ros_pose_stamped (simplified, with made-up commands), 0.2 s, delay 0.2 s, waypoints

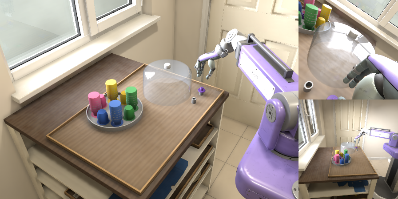R 498 -315 123, -1 16 -99, 100 8 0, 27, tips 15 26 122, 21 69 123, 4 69 123, -13 69 120, -28 72 108. Base. Camera 37 760 856, 47 -64 -61, -82 -57 -3
pose: {position: {x: 0.4978, y: -0.3150, z: 0.1229}, orientation: {x: -0.675, y: -0.733, z: -0.056, w: 0.059}}
gripper: {position: 0.0275}
thumb: {thumb_x: 0.0148, thumb_y: 0.0262, thumb_z: 0.1220}
index: {index_x: 0.0212, index_y: 0.0687, index_z: 0.1228}
middle: {middle_x: 0.0040, middle_y: 0.0685, middle_z: 0.1226}
ring: {ring_x: -0.0126, ring_y: 0.0690, ring_z: 0.1196}
little: {little_x: -0.0275, little_y: 0.0720, little_z: 0.1079}
base: {forward: 0.0000, left: 0.0000, turn_left: 0.000}

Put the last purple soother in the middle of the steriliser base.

pose: {position: {x: 0.4971, y: -0.3151, z: 0.0873}, orientation: {x: -0.678, y: -0.731, z: -0.051, w: 0.057}}
gripper: {position: 0.0278}
thumb: {thumb_x: 0.0150, thumb_y: 0.0260, thumb_z: 0.1220}
index: {index_x: 0.0212, index_y: 0.0688, index_z: 0.1228}
middle: {middle_x: 0.0040, middle_y: 0.0691, middle_z: 0.1226}
ring: {ring_x: -0.0126, ring_y: 0.0695, ring_z: 0.1196}
little: {little_x: -0.0275, little_y: 0.0722, little_z: 0.1081}
base: {forward: 0.0000, left: -0.0009, turn_left: 0.000}
